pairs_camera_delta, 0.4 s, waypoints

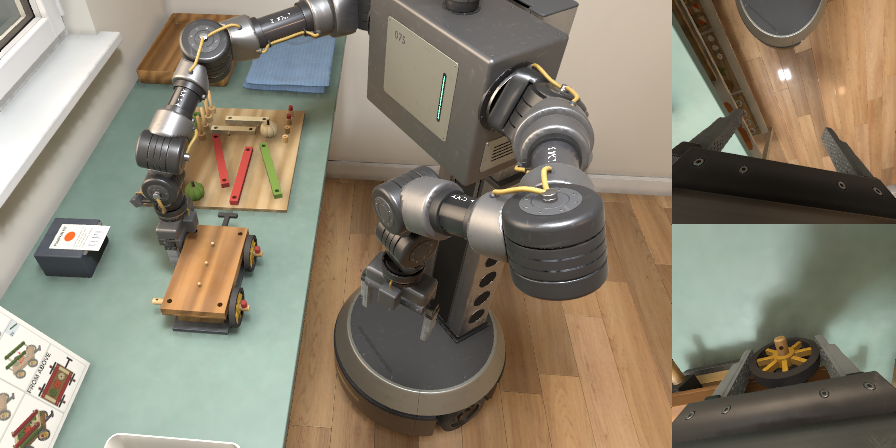R -349 59 1272, 0 70 71, 9 -71 70, 83. L 107 163 983, 0 69 72, 81 42 -41, 110. Base. Camera 1761, 0 -69 -72

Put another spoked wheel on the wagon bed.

R: position x=+0 y=+0 z=+0 rotation rx=+0.5 ry=+0.0 rz=+0.0 grip=+13 | L: position x=+1 y=+0 z=+0 | base forward=+1 left=+0 turn_left=+0.0
